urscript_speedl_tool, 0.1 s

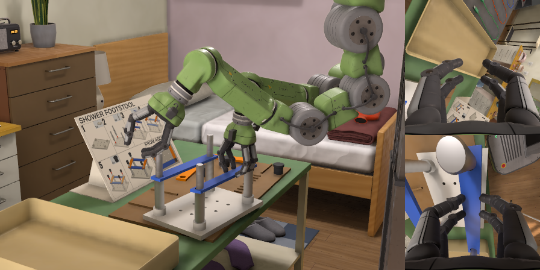R 104 586 1609, -10 99 6, 77 12 -62, 24, tips 19 -20 145, 18 20 145, -18 20 146, -18 -22 146. L -154 423 1327, -63 77 -12, -77 -64 -5, 35, tips 18 26 147, 18 -26 147, -18 -26 146, -18 25 146. Base. Camera 741, 0 29 96, 100 -1 0

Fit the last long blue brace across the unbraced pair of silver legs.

speedl(in_tool([0.000, 0.000, 0.000, 0.00, 0.00, 0.00]), a=5) # right
rq_move(236) # right
set_thumb([0.000, -0.154, 0.080]) # right
set_index([0.000, 0.177, 0.085]) # right
set_middle([0.000, 0.197, 0.110]) # right
set_ring([0.000, -0.239, 0.185]) # right
speedl(in_tool([0.000, 0.000, 0.000, 0.00, 0.00, 0.00]), a=5) # left
rq_move(184) # left
set_thumb([0.000, 0.000, 0.000]) # left
set_index([0.000, 0.000, 0.000]) # left
set_middle([0.000, 0.000, 0.000]) # left
set_ring([0.000, 0.000, 0.000]) # left
set_base([0.000, 0.000, 0.00])
